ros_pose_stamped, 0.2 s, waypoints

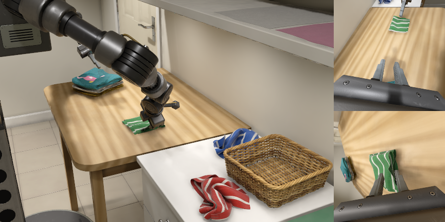R 462 -188 38, 14 67 -73, 13 -74 -66, 30. L 394 219 178, 34 -61 -72, -94 -13 -33, 25. Camera -36 -1467 691, 37 83 -40, 91 -42 -2
right_pose: {position: {x: 0.4623, y: -0.1878, z: 0.0383}, orientation: {x: -0.929, y: -0.036, z: -0.087, w: 0.358}}
right_gripper: {position: 0.0305}
left_pose: {position: {x: 0.3942, y: 0.2190, z: 0.1779}, orientation: {x: 0.662, y: -0.650, z: 0.358, w: 0.106}}
left_gripper: {position: 0.0249}

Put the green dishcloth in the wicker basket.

right_pose: {position: {x: 0.4621, y: -0.1948, z: 0.0729}, orientation: {x: -0.956, y: -0.037, z: -0.101, w: 0.272}}
left_pose: {position: {x: 0.3941, y: 0.2193, z: 0.1777}, orientation: {x: 0.662, y: -0.650, z: 0.358, w: 0.102}}
